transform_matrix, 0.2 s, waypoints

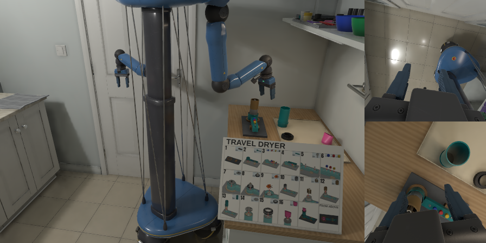R 457 -375 1018, 25 -8 -96, -35 -94 -1, 74. L 80 565 990, 0 0 -100, 50 -87 0, 56. Base. Camera -1067 -945 1547, 70 58 -42, 64 -77 0
right matrix: 0.904 -0.347 0.249 0.457 -0.337 -0.938 -0.084 -0.375 0.263 -0.008 -0.965 1.018; gripper: 0.074
left matrix: 0.868 0.497 0.004 0.080 0.497 -0.868 0.002 0.565 0.005 0.001 -1.000 0.990; gripper: 0.056
base: 0.000 0.000 0.000

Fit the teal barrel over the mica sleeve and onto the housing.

right matrix: 0.775 -0.510 0.374 0.493 -0.460 -0.860 -0.219 -0.481 0.433 -0.003 -0.902 0.984
left matrix: 0.868 0.497 0.004 0.081 0.497 -0.868 0.002 0.565 0.005 0.000 -1.000 0.990
base: 0.000 0.001 -0.001
